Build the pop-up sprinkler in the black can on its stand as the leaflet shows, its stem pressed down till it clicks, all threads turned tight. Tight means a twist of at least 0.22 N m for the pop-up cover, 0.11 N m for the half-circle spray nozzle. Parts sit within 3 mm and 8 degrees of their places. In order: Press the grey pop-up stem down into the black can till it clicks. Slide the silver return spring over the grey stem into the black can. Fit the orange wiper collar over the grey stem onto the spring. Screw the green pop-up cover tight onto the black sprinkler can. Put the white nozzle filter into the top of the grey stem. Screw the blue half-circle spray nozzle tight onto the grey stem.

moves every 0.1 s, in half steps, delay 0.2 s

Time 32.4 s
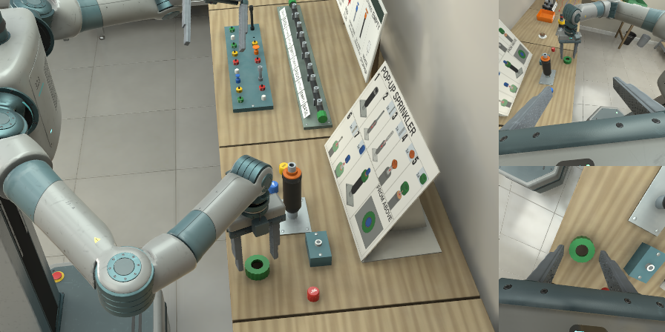C542 R486806504500600500593500538070e429738441 L465727609497558419407469481128e422746707

hold
R497510500
hold
hold
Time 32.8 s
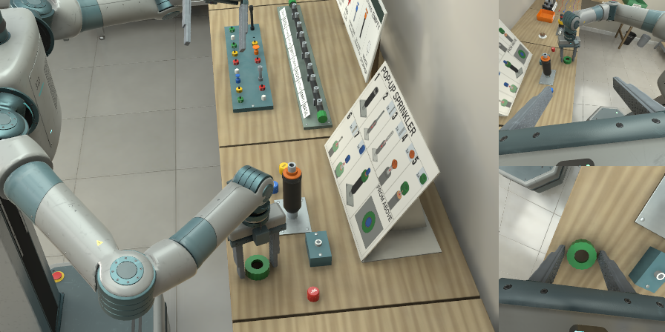C542 R486812504499600500593500538070e429741441 L465727609497558419407469481128e422746707

hold
R497498500498500499480
hold
hold
hold
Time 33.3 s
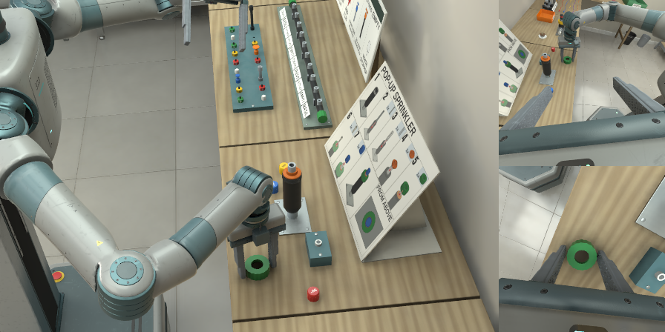C542 R486812504500600500593500538056e429742441 L465727609497558419407469481128e422746707

R500494500
R500476500500496500493
R502452504500490500504e510476503
R505422514500478500500e520464510
R511398526500468500500e529454517
